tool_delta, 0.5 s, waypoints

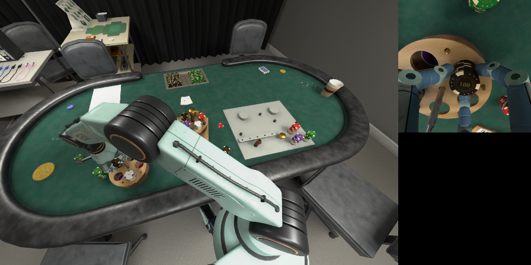R -402 620 245, -1 100 -1, 0 1 100, 35, tips 0 -26 146, 22 13 146, -21 12 146. Base. Camera 1477, 0 83 56, 100 0 0

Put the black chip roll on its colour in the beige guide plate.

R500500500500500500518t500491500i507504500m492505500 B500500500
